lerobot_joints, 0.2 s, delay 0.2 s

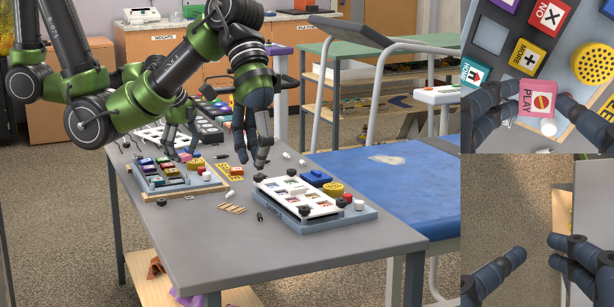R joints 41 10 121 -28 -100 -146, 378 -547 1074, 0 0 -100, -4 100 0, 20, tips 0 -19 145, 12 18 147, -12 18 147. L joints -29 -12 112 -31 -76 -127, 408 99 886, -2 -1 -100, 92 39 -2, 32, tips 0 25 145, 12 -24 147, -12 -24 147. Torso joints 722. Base. Camera 48 -1457 1387, 29 91 -30, 95 -31 -3
{"right_j1.pos": 41.1, "right_j2.pos": 10.5, "right_j3.pos": 120.6, "right_j4.pos": -28.2, "right_j5.pos": -99.8, "right_j6.pos": -145.8, "right_grip.pos": 16, "right_thumb_x.pos": 0.0, "right_thumb_y.pos": -19.0, "right_thumb_z.pos": 145.0, "right_index_x.pos": 11.5, "right_index_y.pos": 18.1, "right_index_z.pos": 146.5, "right_middle_x.pos": -11.5, "right_middle_y.pos": 18.0, "right_middle_z.pos": 146.6, "left_j1.pos": -28.9, "left_j2.pos": -11.7, "left_j3.pos": 111.8, "left_j4.pos": -30.6, "left_j5.pos": -76.0, "left_j6.pos": -126.9, "left_grip.pos": 25, "left_thumb_x.pos": 0.0, "left_thumb_y.pos": 24.9, "left_thumb_z.pos": 144.9, "left_index_x.pos": 11.5, "left_index_y.pos": -24.1, "left_index_z.pos": 146.6, "left_middle_x.pos": -11.5, "left_middle_y.pos": -23.7, "left_middle_z.pos": 146.5, "t1.pos": 721.5, "forward.pos": 0.0, "left.pos": 0.0, "turn_left.pos": 0.0}

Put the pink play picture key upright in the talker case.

{"right_j1.pos": 40.9, "right_j2.pos": 10.6, "right_j3.pos": 120.4, "right_j4.pos": -28.3, "right_j5.pos": -99.7, "right_j6.pos": -145.7, "right_grip.pos": 16, "right_thumb_x.pos": 0.0, "right_thumb_y.pos": -18.8, "right_thumb_z.pos": 145.2, "right_index_x.pos": 11.5, "right_index_y.pos": 18.1, "right_index_z.pos": 146.4, "right_middle_x.pos": -11.5, "right_middle_y.pos": 17.7, "right_middle_z.pos": 146.7, "left_j1.pos": -28.9, "left_j2.pos": -26.7, "left_j3.pos": 119.8, "left_j4.pos": -20.8, "left_j5.pos": -59.7, "left_j6.pos": -145.6, "left_grip.pos": 13, "left_thumb_x.pos": 0.0, "left_thumb_y.pos": 17.0, "left_thumb_z.pos": 142.7, "left_index_x.pos": 11.5, "left_index_y.pos": -18.9, "left_index_z.pos": 144.8, "left_middle_x.pos": -11.5, "left_middle_y.pos": -17.0, "left_middle_z.pos": 144.6, "t1.pos": 721.5, "forward.pos": 0.1, "left.pos": -0.1, "turn_left.pos": 0.0}
